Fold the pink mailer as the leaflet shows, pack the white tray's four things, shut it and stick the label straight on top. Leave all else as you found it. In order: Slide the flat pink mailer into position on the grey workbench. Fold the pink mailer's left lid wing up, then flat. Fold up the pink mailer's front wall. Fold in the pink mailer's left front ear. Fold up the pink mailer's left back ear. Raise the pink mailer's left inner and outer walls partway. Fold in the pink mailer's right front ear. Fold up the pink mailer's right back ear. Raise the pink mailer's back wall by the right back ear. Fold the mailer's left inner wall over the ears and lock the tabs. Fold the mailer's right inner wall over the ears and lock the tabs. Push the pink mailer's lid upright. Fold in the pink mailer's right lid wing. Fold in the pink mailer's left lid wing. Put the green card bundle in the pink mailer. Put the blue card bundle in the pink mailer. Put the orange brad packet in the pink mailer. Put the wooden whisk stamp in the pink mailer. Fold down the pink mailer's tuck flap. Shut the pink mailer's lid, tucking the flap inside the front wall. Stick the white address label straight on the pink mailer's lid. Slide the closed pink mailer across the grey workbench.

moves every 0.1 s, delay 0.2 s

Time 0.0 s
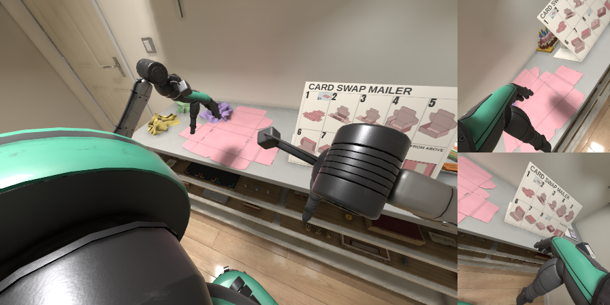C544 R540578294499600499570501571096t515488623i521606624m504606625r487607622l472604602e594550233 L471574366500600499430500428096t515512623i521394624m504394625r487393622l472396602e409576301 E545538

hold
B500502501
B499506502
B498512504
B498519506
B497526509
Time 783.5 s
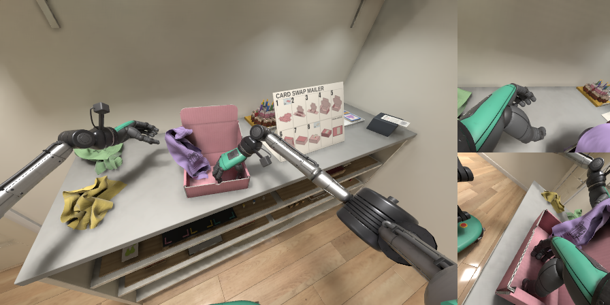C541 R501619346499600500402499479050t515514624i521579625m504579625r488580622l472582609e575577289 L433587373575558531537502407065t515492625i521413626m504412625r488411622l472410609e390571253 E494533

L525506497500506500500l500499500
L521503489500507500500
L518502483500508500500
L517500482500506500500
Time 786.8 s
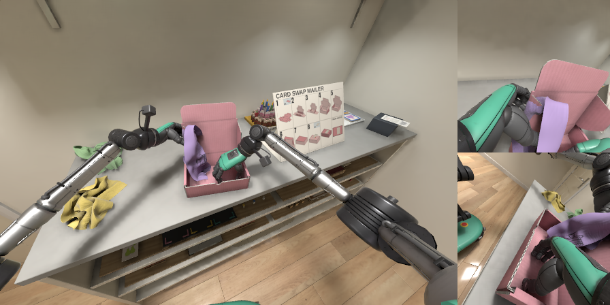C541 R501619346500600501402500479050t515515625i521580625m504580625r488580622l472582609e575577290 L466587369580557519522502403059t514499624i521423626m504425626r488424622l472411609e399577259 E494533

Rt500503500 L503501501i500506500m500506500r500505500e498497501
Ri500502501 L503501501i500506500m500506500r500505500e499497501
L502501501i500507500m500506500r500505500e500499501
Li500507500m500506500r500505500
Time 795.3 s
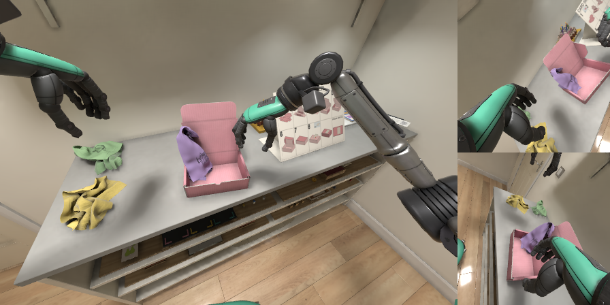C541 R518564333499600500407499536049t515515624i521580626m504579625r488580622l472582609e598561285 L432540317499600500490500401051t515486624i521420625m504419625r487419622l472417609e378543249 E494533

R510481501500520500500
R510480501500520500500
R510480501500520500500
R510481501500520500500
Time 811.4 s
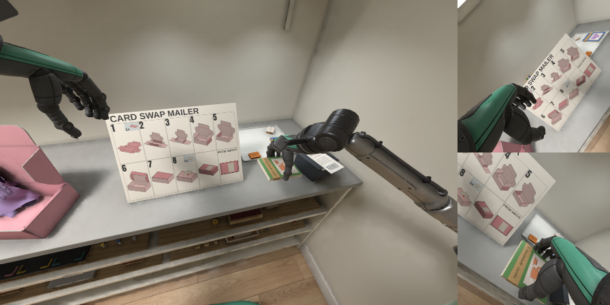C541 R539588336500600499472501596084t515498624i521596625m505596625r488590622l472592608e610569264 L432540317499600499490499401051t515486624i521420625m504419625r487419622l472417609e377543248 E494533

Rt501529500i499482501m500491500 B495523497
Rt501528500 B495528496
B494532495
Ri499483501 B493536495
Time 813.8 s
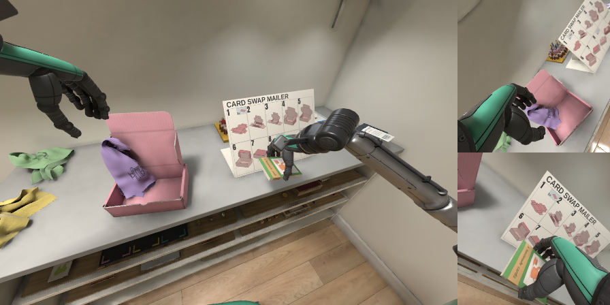C541 R539588336500600500472500596083t516498624i521596625m504596625r488590622l472592608e609569264 L432539317500600500490500401051t515486624i521420625m504419625r487419622l472417609e376543249 E494533

B493537495
B493533495
B494529496
B495524496
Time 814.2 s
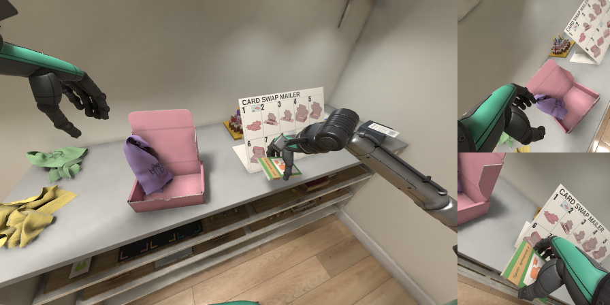C541 R539588336500600500472500596083t516498624i521596625m504596625r488590622l472592608e610569265 L432539317500600500490500401051t515486624i521420625m504419625r487419622l472417609e377543249 E494533

B496519498
B497514498
B499509499
hold
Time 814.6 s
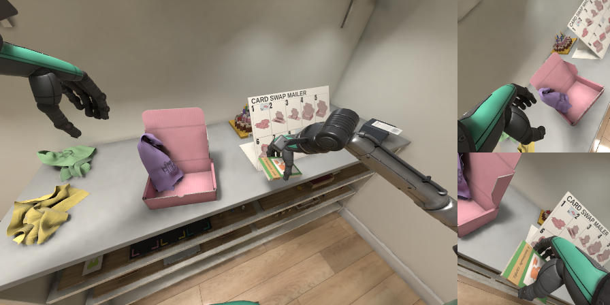C541 R539588336500600500472500596083t516498624i521596625m504596625r488590622l472592608e611569265 L432539317500600500490500401051t515486624i521420625m504419625r487419622l472417609e378543249 E494533

hold
hold
hold
hold
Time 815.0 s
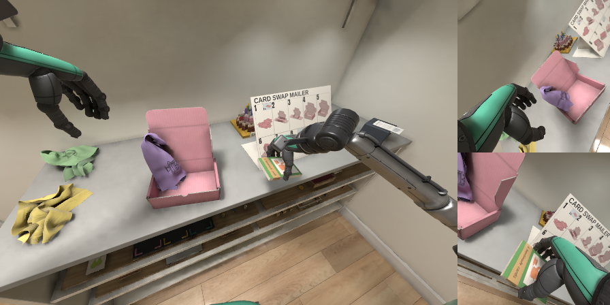C541 R539588336500600500472500596083t516498624i521596625m504596625r488590622l472592608e611569265 L432539317499600500490500401051t515486624i521420625m504419625r487419622l472417609e378543249 E494533

hold
hold
hold
R488500498
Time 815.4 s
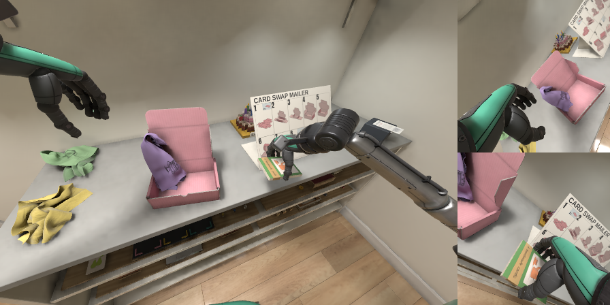C541 R539588336500600500472500596083t516498624i521596625m504596625r488590622l472592608e611569265 L432539317499600500490500401051t515486624i521420625m504419625r487419622l472417609e378543249 E494533

R473500497500501500500
R458500496500502500500
R451501495500502500500
R447501494500502500500
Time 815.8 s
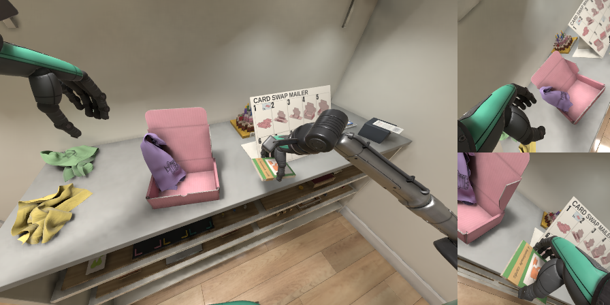C541 R529588335500600499473500596083t516498624i521596625m504596625r488590622l472592608e604573271 L432539317499600500490500401051t515486624i521420625m504419625r487419622l472417609e378543249 E494533

R446501494501502500500
R445501494501503500500
R445501493
R445501493500502500500
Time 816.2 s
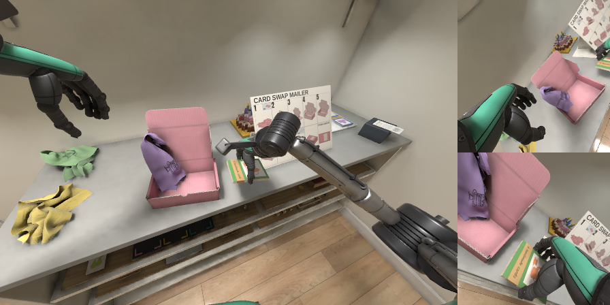C541 R507589332500600500477500597083t516498624i521596625m504596625r488590622l472592608e585579283 L432539317499600500490500401051t515486624i521420625m504419625r487419622l472417609e378543249 E494533

R446502494500502501500
R446501494500503501500t501526500i500483501m500492500r499500500e453497514
R448502495e457489515
R455506502501502500500e468482516
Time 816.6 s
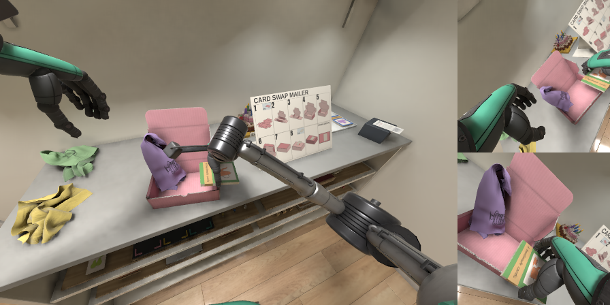C541 R485590330500600499480501598083t516498624i521596625m504596625r488590622l472592608e565579290 L432539317499600500490500401051t515486624i521420625m504419625r487419622l472417609e378543249 E494533

R465512511e479480514
R479518520e490487508
R491522524
R499527519
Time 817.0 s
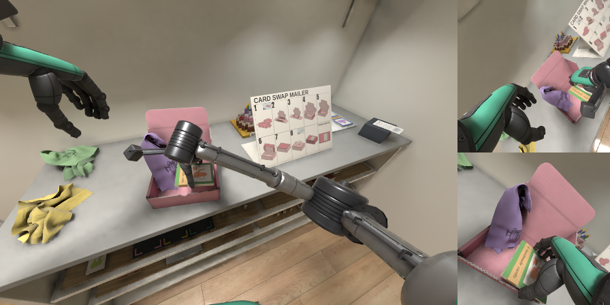C541 R469594333501600500482500598083t516498624i521596625m504596625r487590622l472592608e554572295 L432539317499600500490500401051t515486624i521420625m504419625r487419622l472417609e378543249 E494533

R501530511
R502532505
R502531503
R502527501
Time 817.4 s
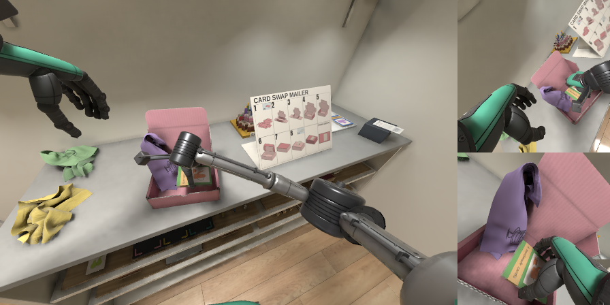C541 R468606339500600500482500598083t516498624i521596625m504596625r487590622l472592608e555575293 L432539317499600500490500401051t515486624i521420625m504419625r487419622l472417609e378543249 E494533

R502522501
R501518500
R500515500e501502498
R500509500
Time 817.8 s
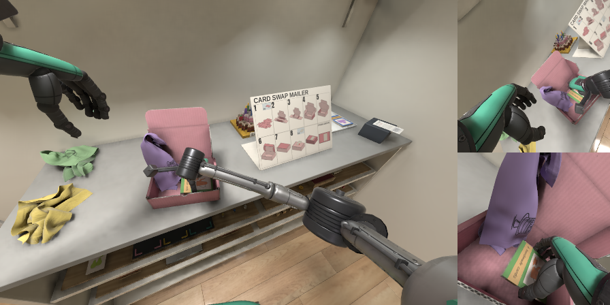C541 R469616339500600500482500598083t516498624i521596625m504596625r487590622l472592608e556579290 L432539317499600500490500401051t515486624i521420625m504419625r487419622l472417609e378543249 E494533

hold
Rt500524500i500484501
Rt500523501i500485501m500493500
Rt500522501r501499500
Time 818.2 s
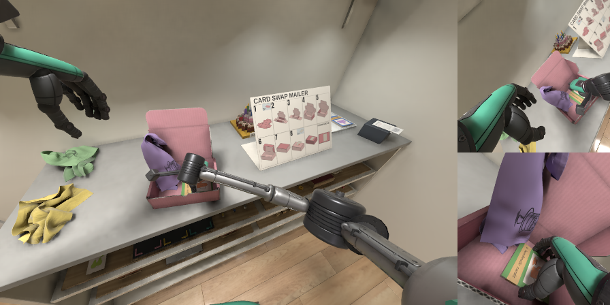C541 R469618340500600501482499598082t516498625i521595625m504596625r487591622l472592608e556579291 L432540317499600500490500401051t515486624i521420625m504419625r487419622l472417609e378543249 E494533

Rt500511501i500493501m500496500
R501502500t500501500i499500500m500500501r500501500
Rt500499500i500501500m500501500l500501500
R501501500t500499500i500501500m500502500r499502500l500502499
Rt500499500i500502500m500502500r500503500l500503499
Rt500498500i500502500m500503500r500505500l500504498
Rt500494499i500507499m500507500r500514500l499510495
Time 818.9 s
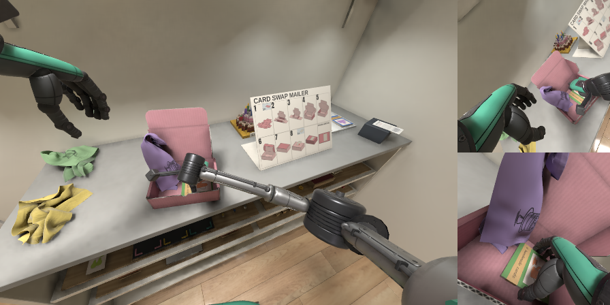C541 R469618339500600501482499598088t516496624i521598625m504599626r487591622l472592608e556579291 L432540317499600500490500401051t515486624i521420625m504419625r487419622l472417609e378543249 E494533

R500497500t500494499m500505499r500514499l499510495
R500488499499500500500i500503500r500511499
R500478499r500503500
R500472499r500499500l500504498
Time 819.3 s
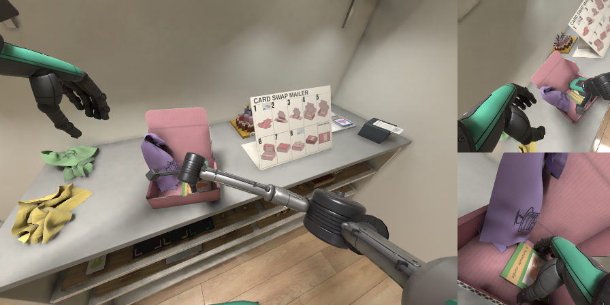C541 R469616339500600500482500598096t515489623i521605624m504604625r487606621l472600605e556578291 L432540317499600500490500401051t515486624i521420625m504419625r487419622l472417609e378543249 E494533

R500468499
R501463499r500499500
R504462492e501487509
R510466478
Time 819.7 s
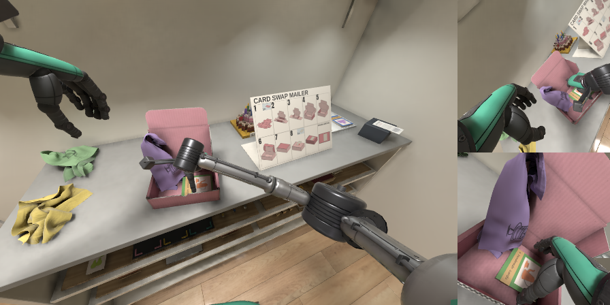C541 R469604339500600500482500598096t515489623i521604625m504605625r487605621l472603603e555575293 L432540317499600500490500401051t515486624i521420625m504419625r487419622l472417609e378543249 E494533

R519473467
R528478464
R537483472499499500500
R547490489499498499500
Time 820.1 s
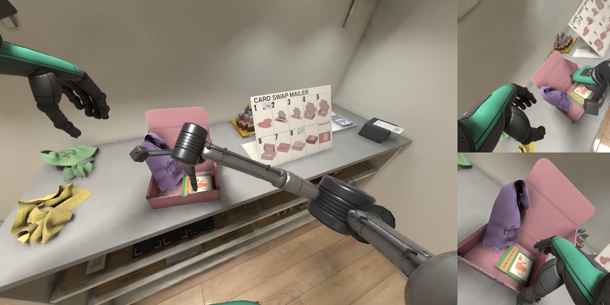C541 R476591328499600501482499598096t515489623i521604625m504605625r487605621l472604603e561573294 L432539317500600500490500401051t515486624i521420625m504419625r487419622l472417609e378543249 E494533

R554497503499497499500e552497487
R557500510e556494483
R558500511500497500500
R557499511500497499500
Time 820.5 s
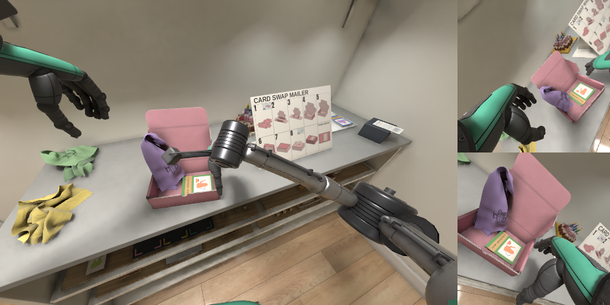C541 R497589327500600500479500598096t515489623i521604625m504605625r487605621l472604603e581573289 L432539317500600500490500401051t515486624i521420625m504419625r487419622l472417609e378543249 E494533

R557499512500497499500
R556499512499497499500
R553499511499497500500
R545499509500498500500
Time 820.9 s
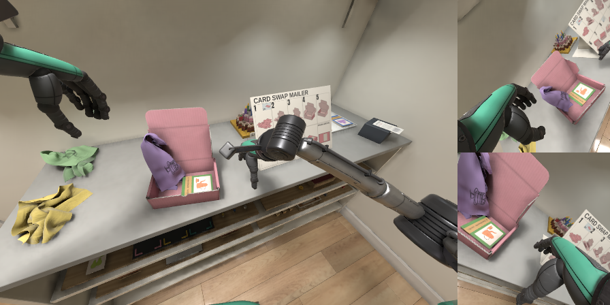C541 R521588332500600500474500597096t515489623i521604625m504605625r487605621l472604603e602568277 L432539317500600500490500401051t515486624i521420625m504419625r487419622l472417609e378543249 E494533

R536500507
R526500505500499500500
R517500503
R508499502
